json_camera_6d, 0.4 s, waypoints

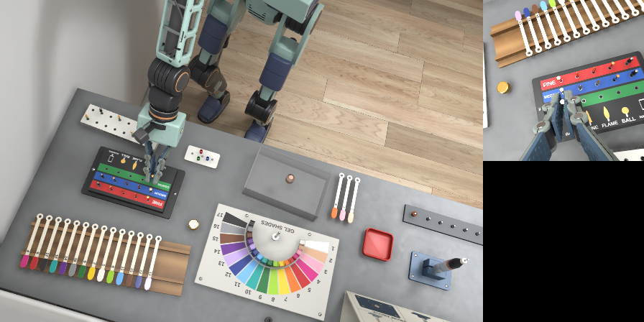R -216 34 1126, -23 76 61, -96 -29 -1, 5. Base. Camera 1161, 11 -37 -92
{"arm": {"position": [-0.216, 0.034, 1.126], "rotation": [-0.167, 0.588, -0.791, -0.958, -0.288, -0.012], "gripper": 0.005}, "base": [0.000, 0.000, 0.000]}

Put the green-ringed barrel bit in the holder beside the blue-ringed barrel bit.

{"arm": {"position": [-0.217, 0.039, 1.140], "rotation": [-0.167, 0.588, -0.791, -0.958, -0.288, -0.012], "gripper": 0.000}, "base": [0.000, 0.000, 0.000]}
